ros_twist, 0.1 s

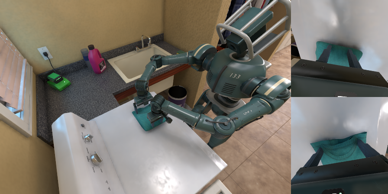R 525 -214 956, 1 4 -100, -100 1 -1, 110. L 520 -57 975, -1 -7 -100, 100 0 -1, 51. Base. Camera 761 340 1686, -29 -64 -71, -87 48 -8

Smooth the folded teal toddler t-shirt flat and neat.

right_twist: {linear: {x: 0.000, y: 0.000, z: 0.000}, angular: {x: 0.00, y: 0.00, z: 0.00}}
right_gripper: {position: 0.110}
left_twist: {linear: {x: 0.007, y: -0.001, z: -0.001}, angular: {x: 0.00, y: 0.00, z: 0.00}}
left_gripper: {position: 0.028}
cmd_vel: {linear: {x: 0.000, y: 0.000}, angular: {z: 0.00}}
